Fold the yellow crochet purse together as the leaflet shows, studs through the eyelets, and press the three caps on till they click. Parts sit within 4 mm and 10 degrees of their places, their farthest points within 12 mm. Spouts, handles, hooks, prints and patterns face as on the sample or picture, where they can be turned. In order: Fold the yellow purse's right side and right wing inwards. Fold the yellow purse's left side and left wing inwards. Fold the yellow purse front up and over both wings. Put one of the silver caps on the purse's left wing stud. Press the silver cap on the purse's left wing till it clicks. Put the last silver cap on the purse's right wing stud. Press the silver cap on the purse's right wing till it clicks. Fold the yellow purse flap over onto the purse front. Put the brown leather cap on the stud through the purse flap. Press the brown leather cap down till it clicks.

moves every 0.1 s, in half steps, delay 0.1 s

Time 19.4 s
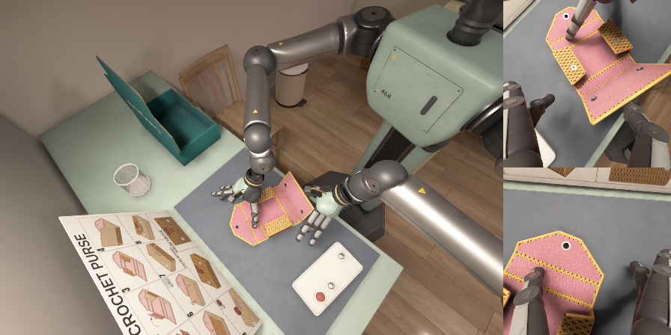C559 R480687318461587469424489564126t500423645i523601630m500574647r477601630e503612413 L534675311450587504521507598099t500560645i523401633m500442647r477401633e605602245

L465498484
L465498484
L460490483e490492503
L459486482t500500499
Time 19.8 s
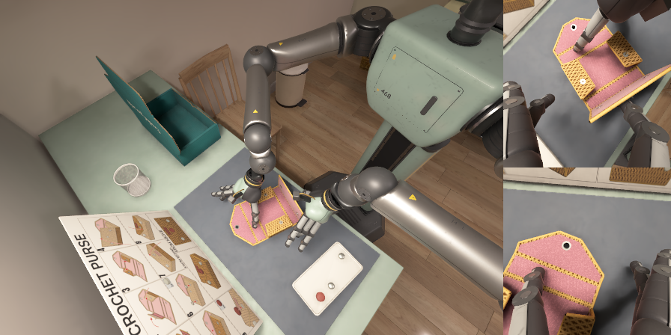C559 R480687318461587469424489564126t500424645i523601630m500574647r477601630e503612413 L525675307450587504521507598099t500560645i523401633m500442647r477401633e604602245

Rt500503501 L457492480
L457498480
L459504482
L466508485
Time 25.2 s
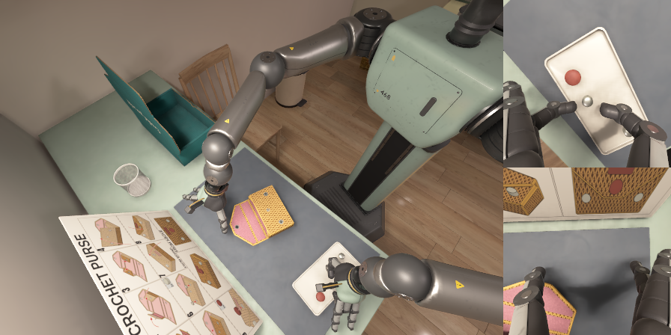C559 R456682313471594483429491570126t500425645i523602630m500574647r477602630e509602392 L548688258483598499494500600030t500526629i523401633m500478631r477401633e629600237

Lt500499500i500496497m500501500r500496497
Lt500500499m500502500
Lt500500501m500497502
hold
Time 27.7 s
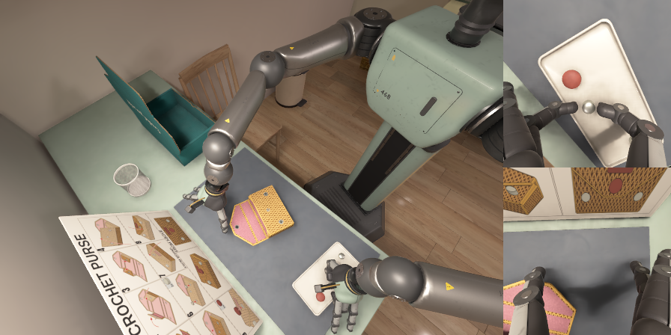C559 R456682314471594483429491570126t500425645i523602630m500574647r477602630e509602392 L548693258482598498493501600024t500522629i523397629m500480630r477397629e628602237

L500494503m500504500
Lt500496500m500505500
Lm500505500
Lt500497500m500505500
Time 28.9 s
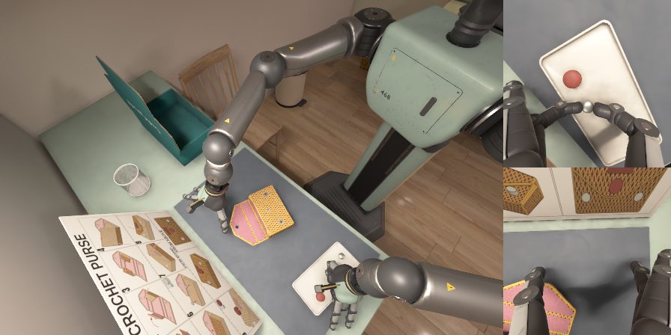C559 R456682314471594483429491570126t500425645i523602630m500574647r477602630e509602392 L548693258482598498493501600012t500517629i523406636m500487630r477406636e628602237

L486456525
L471450548e454466511
L456454569e431456519
L449464582e417458528
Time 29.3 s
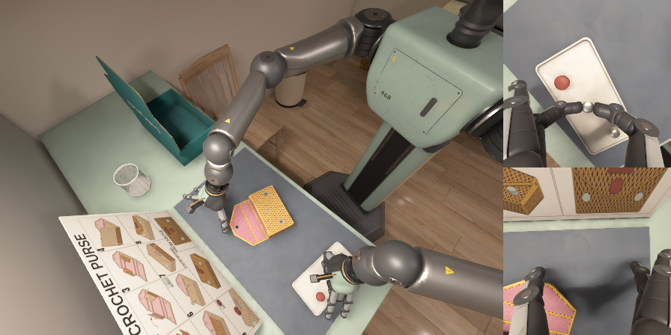C559 R456682314471594483429491570126t500425645i523602630m500574647r477602630e509603392 L544685265482598498493500600012t500517629i523409638m500487631r477409638e624598238

L445472587e411460536
L447482585
L445486584
L445492587
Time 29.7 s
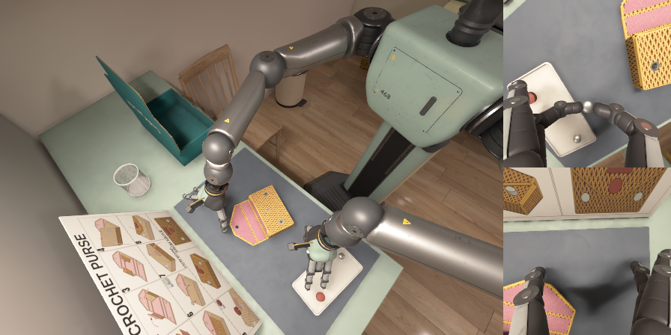C559 R456682314471594483429491570126t500425645i523602630m500574647r477602630e509602392 L532680283482598498493501600012t500517629i523409638m500487631r477409638e606590245

L445494587
L450500580
L456504569502502501500e438490553
L469506552e454482545
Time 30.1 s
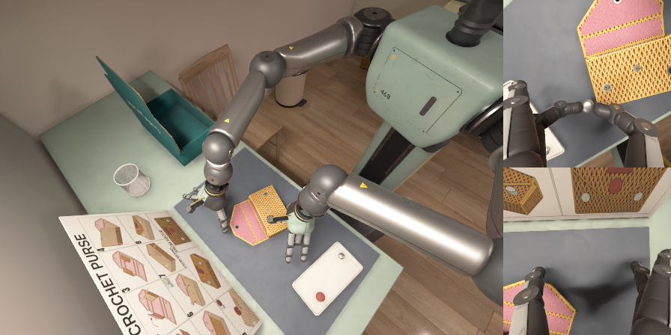C559 R456682314471594483429491570126t500425645i523602630m500574647r477602630e509602392 L520679300483598498493501600012t500517629i523409638m500487631r477409638e589589256

L482504531e469490532
L494504515500500500500e482502517
L499504504e494506505
Le499502502
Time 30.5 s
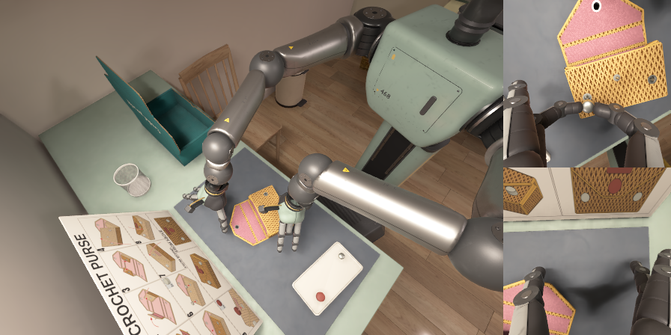C559 R456682314471594483429491570126t500425645i523602630m500574647r477602630e509602392 L516681306483598498494501600012t500517629i523409638m500487631r477409638e582587263

hold
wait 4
L503498500
hold
L503498500
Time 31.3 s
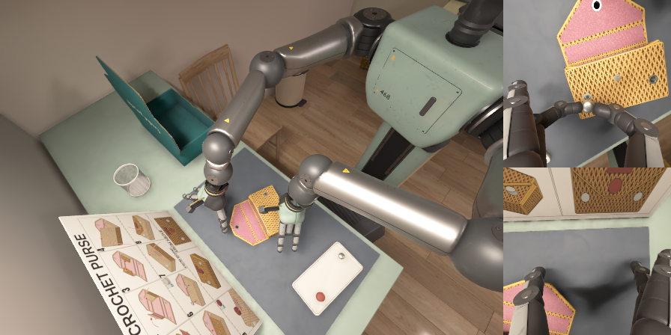C559 R456682314471594483429491570126t500425645i523602630m500574647r477602630e509602392 L516681306483598498494500600012t500517629i523409638m500487631r477409638e582587263

hold
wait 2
L497500500
L493500500
L494504501
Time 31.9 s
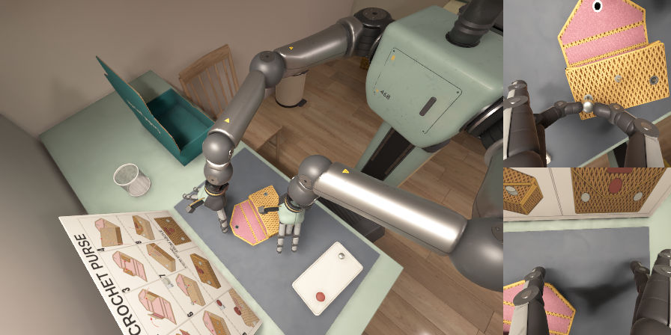C559 R456682314471594483429491570126t500425645i523602630m500574647r477602630e509602392 L515681306483598498494500600012t500517629i523409638m500487631r477409638e582587263

L497508500
L500508500
L502508501
L502508501t500497499m500506497
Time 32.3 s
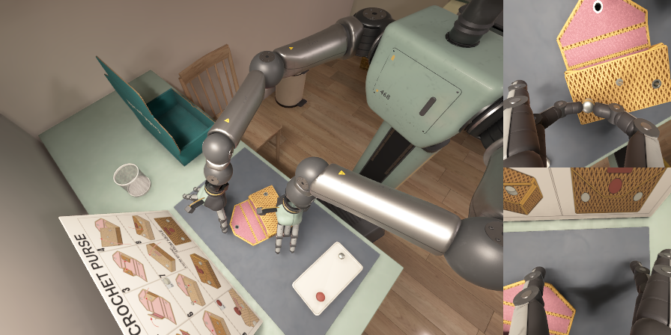C559 R456682314471594483429491570126t500425645i523602630m500574647r477602630e509602392 L514683306483598498494500600012t500517629i523409638m500487631r477409638e582588263

L502506501
L502504501
L502502501m500504498
Lt500498499i500499499m500503498r500499499
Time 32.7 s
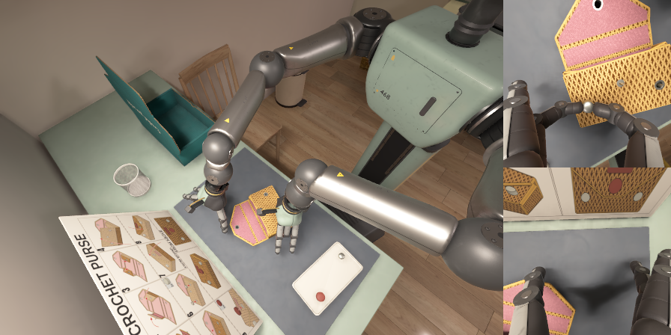C559 R456682314471594483429491570126t500425645i523602630m500574647r477602630e509602392 L514684306483598498494500600011t500517629i523409638m500488630r477409638e581589263

Li500497498r500497498
Li500498498m500504498r500498498
Lt500497499i500500499r500500499
Lt500498499i500501500r500501500
Lt500499500m500501500
L503498500t500501500i500499500m500499500r500499500
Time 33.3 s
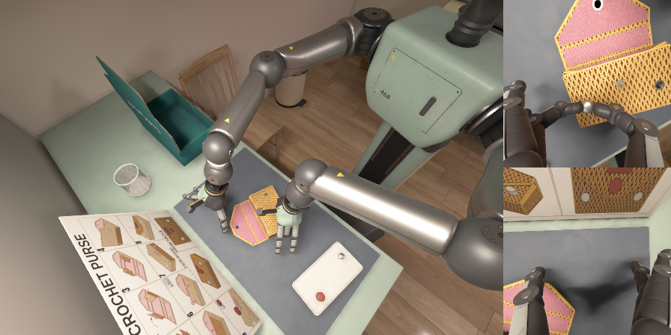C559 R456682314471594483429491570126t500425645i523602630m500574647r477602630e509602392 L514684306483598498494500600012t500517629i523408637m500487630r477408637e581589263

L503496500
L502492501t500502500m500498500
L503488502t500503500i500498499m500496500r500498499
L505488504t500505500i500495496m500494500r500495496
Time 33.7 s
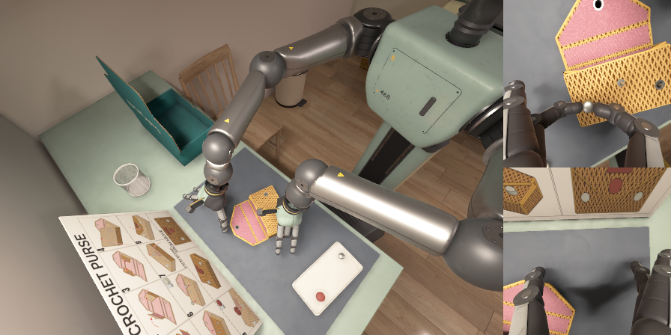C559 R456682314471594483429491570126t500425645i523602630m500574647r477602630e509602392 L514684305483598498494500600013t500518629i523407637m500487630r477407637e581588263

L504492501t500504500i500493494m500494500r500493494
Li500496497r500496497
L502498501t500501500i500496497r500496497
Li500496497r500496497
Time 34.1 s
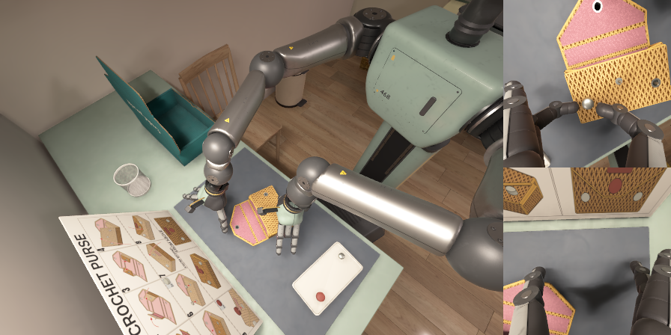C559 R456682314471594483429491570126t500425645i523602630m500574647r477602630e509602392 L515682305483598498494500600023t500522629i523403634m500481630r477403634e582588263

Li500496496r500496496
hold
Lt500495500i500497497m500503500r500497497
L502496501m500505500
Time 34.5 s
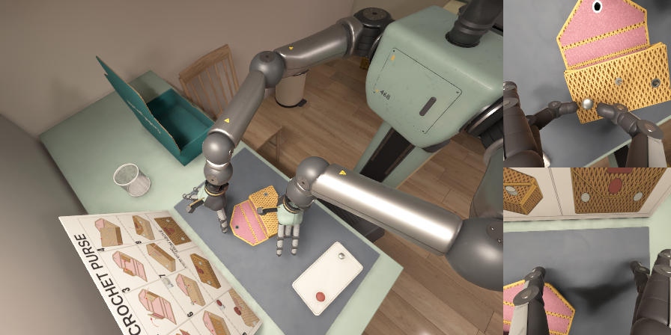C559 R456682314471594483429491570126t500425645i523602630m500574647r477602630e509602392 L515682306483598498494500600024t500522629i523399631m500480630r477399631e582588263

Lt500495500
L502496501t500496500m500505500
Lm500505500
Lt500497500m500505500
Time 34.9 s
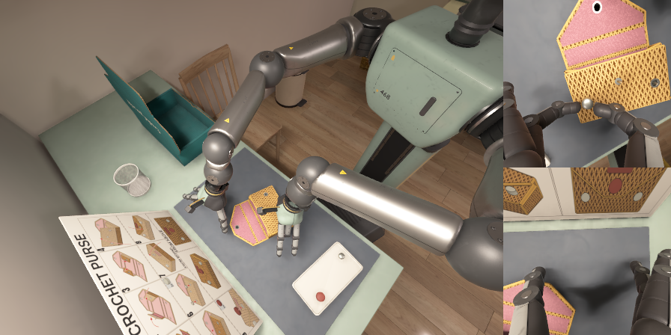C559 R456682314471594483429491570126t500425645i523602630m500574647r477602630e509602392 L515682306483598498494500600015t500517629i523398629m500484630r477398629e582587263

Lt500497500m500505500
L502500501t500496500m500505500
L502504501t500496500m500505500
L502510501t500496499m500505500
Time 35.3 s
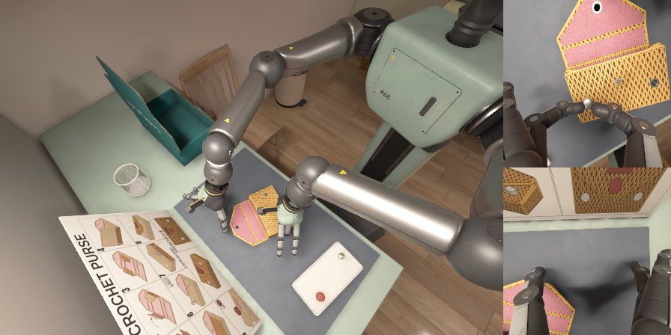C559 R456682314471594483429491570126t500425645i523602630m500574647r477602630e509602392 L515682306483598498494500600006t500514629i523398629m500490630r477398629e582587263

L502516501t500496499m500505500
L503520500t500496500m500503500
L504530498
L504538498
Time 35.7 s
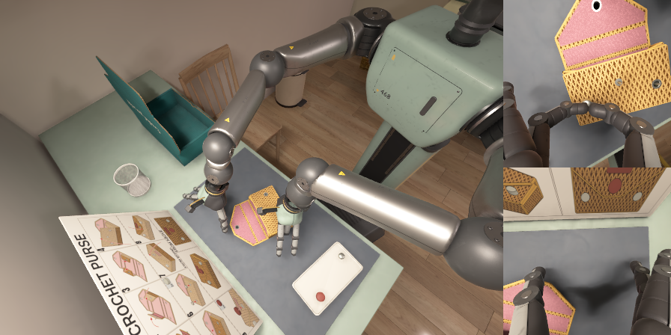C559 R456682314471594483429491570126t500425645i523602630m500574647r477602630e509602392 L515683306482598499494500600000t500511628i523398629m500495629r477398629e581589263

L502540497
L504538495
L505530494t500499503m500502504
L505516494t500504503m500501504
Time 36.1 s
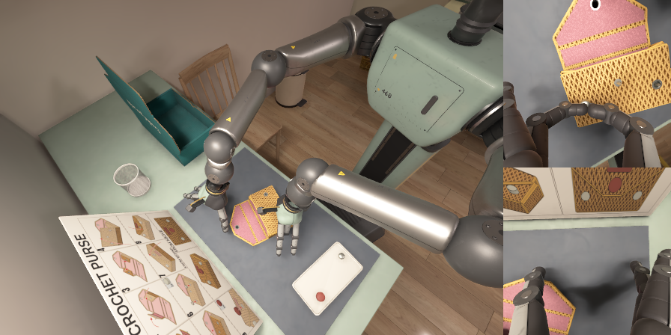C559 R457682314471594483429491570126t500425645i523602630m500574647r477602630e509603391 L515684306482598499494500600000t500510626i523398629m500493627r477398629e581589264

L505502494t500501502m500500502
L504490495t500495498i500504504m500508496r500504504
L504486498t500488494i500506505m500515489r500506505
L504488501502500501500t500487492i500506505m500518487r500506505
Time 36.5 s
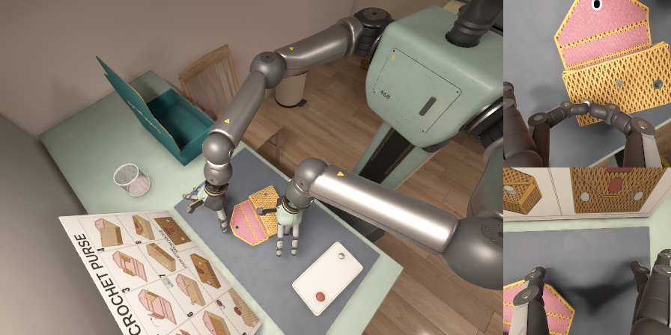C559 R456682314471594483429491570126t500425645i523602630m500574647r477602630e509603392 L514684306483599498494501600000t500511627i523398629m500495628r477398629e581589263

Lt500488493i500506505r500506505
Li500506505r500506505
Lt500489494i500507505m500518488r500507505
Lt500489494i500507505r500507505
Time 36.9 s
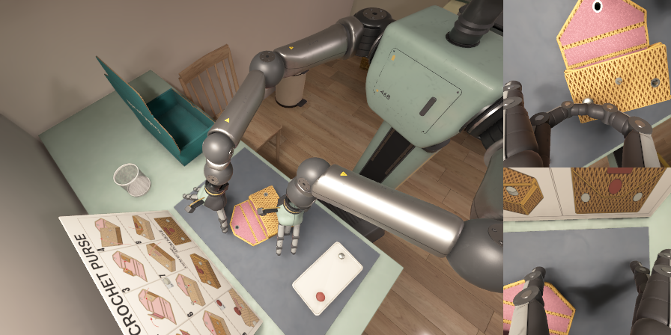C559 R456682314471594483429491570126t500425645i523602630m500574647r477602630e509602392 L515682305483598499494500600000t500508626i523405635m500496628r477405635e582588263

R503498502 L510496497500498500500i500503502m500517488r500503502
L528490486500492500500t500497497i500497498m500507494r500497498
L552484471500486500500t500510500i500491493m500491500r500491493
L574488458500480500500t500517503m500481502
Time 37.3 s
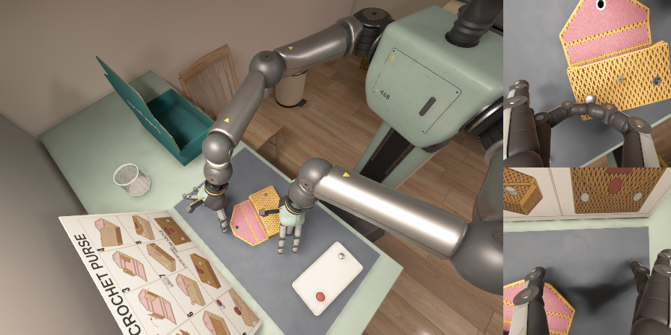C559 R456682314471594483429491570126t500425645i523602630m500574647r477602630e509602392 L517681304483598499491500600000t500508627i523410639m500496628r477410639e584587261

L590494450500478500500t500516503i500493494m500481503r500493494
L595500446500480500500t500511502i500493494r500493494
L595504443500480500500m500495501e579498454
L595508446498478499500t500502500e578484463
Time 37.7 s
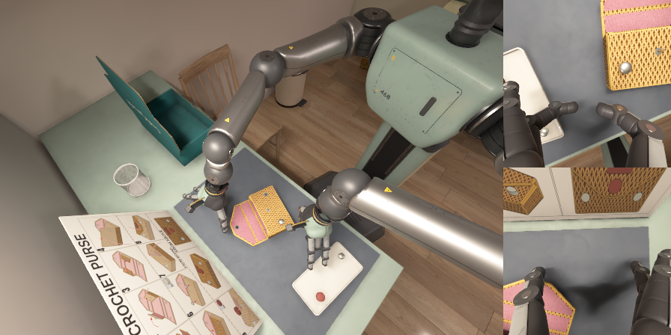C559 R456682314471594483429491570126t500425645i523602630m500574647r477602630e509602392 L535680294483598496476500597026t500523629i523401632m500479630r477401632e599587250

L590512450498478499500e578492466
L581520455501480498500t500499500e576510469
L566524465501482498500
L545526476498484499500m500501500
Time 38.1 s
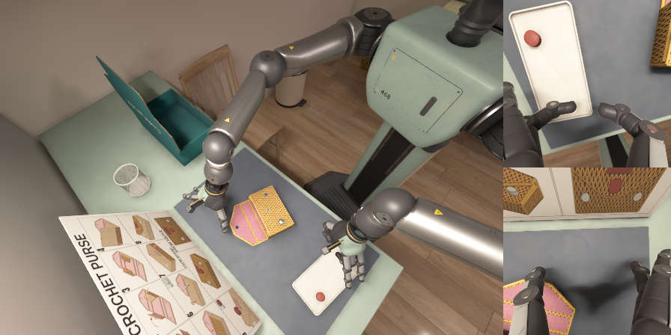C559 R456682314471594483429491570126t500425645i523602630m500574647r477602630e509602392 L554683282483598494461499592029t500524629i523398629m500478631r477398629e617586241

R500498503 L523522490498490499500
L508512499
L500502503500498500500
hold
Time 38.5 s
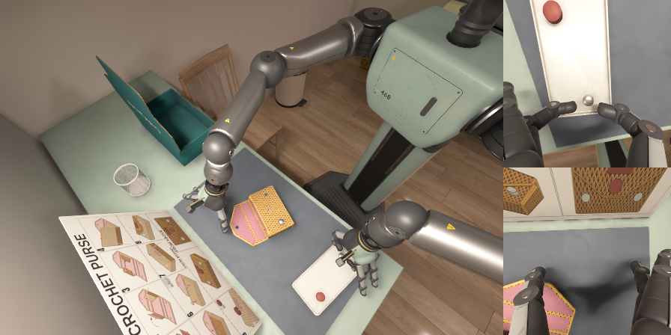C559 R456682314471594483429491570126t500425645i523602630m500574647r477602630e509602392 L561688278485598492454500589027t500523629i523398629m500478630r477398629e622590239

hold
L502506501
L500514500498502499500
L499518502
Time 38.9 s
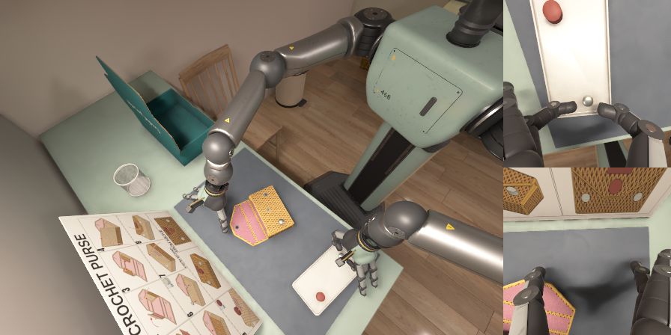C559 R456682314471594483429491570126t500425645i523602630m500574647r477602630e509602392 L561688278485598492453500588027t500523629i523398629m500478630r477398629e622590239

L500518503
L500512503
L502506501
L502502501
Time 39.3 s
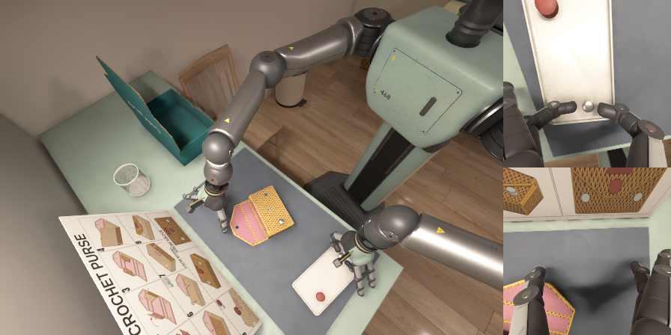C559 R456682314471594483429491570126t500425645i523602630m500574647r477602630e509602392 L560692278485599492454500589027t500523629i523398629m500478630r477398629e621592239

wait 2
Lt500499500m500502500
Lt500496500m500505500
hold
Lt500496500m500505500
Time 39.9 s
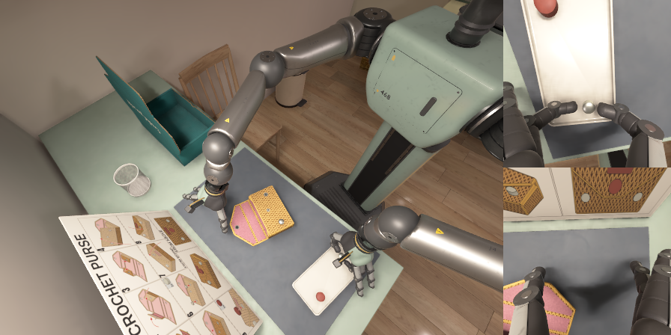C559 R456682314471594483429491570126t500425645i523602630m500574647r477602630e509602392 L560693278485599492454501589025t500523629i523398629m500480630r477398629e621592239

Lt500497500m500505500
Lt500497500m500505500
Lt500497500m500505500
Lt500496500m500505500
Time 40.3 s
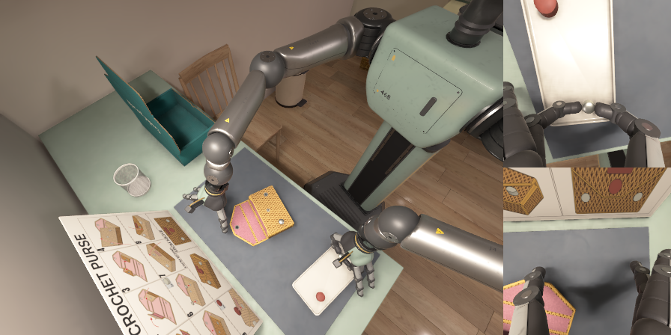C559 R456682314471594483429491570126t500425645i523602630m500574647r477602630e509602392 L560693278485599492454501589015t500519629i523398629m500486631r477398629e621592239

Lt500500499m500501500
Lt500499498i500502502m500504497r500502502
Lt500498498i500506505m500505497r500506505
Lt500496498m500506497
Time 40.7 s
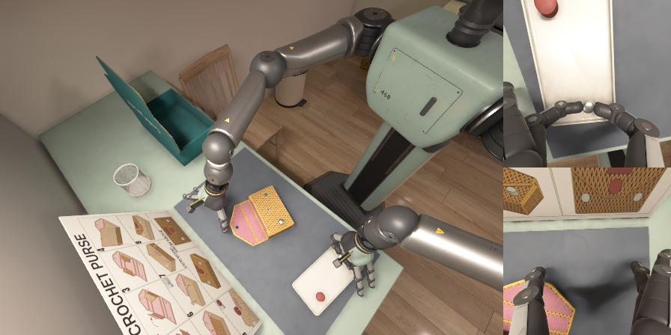C559 R456682314471594483429491570126t500425645i523602630m500574647r477602630e509602392 L560693278485599492454500589013t500518629i523398629m500488631r477398629e621592239

Li500506505r500506505
Li500506505m500505498r500506505
Li500506505r500506505
L500496503500498500500i500506504r500506504
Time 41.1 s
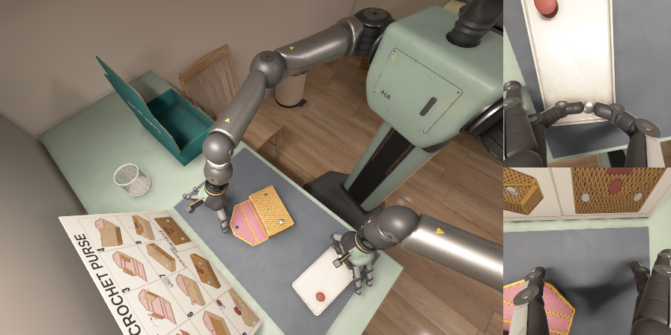C559 R456682314471594483429491570126t500425645i523602630m500574647r477602630e509602392 L560693278485599492454500589012t500518629i523404635m500488630r477404635e621592239

L490478513500490500500i500503502r500503502
L477456528500480500500
L455450551500474500500i500502501r500502501e423462533
L434454568500470500500e394446555
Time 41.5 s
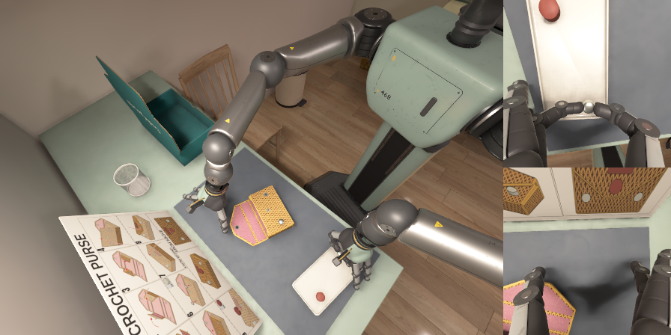C559 R456682314471594483429491570126t500425645i523602630m500574647r477602630e509602392 L558688281486599491447500585012t500518629i523409639m500488630r477409639e617590241

L424464578500470500500e386454569
L423474580500470500500i500503502r500503502e391462579
L420480580500470500500e397464588
L421486579500470500500e408468593
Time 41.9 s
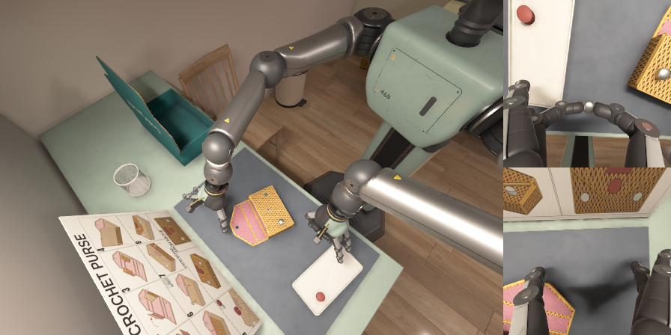C559 R456682314471594483429491570126t500425645i523602630m500574647r477602630e509602392 L542680296488599488429500571012t500518629i523412640m500488630r477412640e594579255

L422488581500470503500e416476599
L422492581499470502500e424494598
L421494579500470500500e430506600
L423498577502470501500e438504606
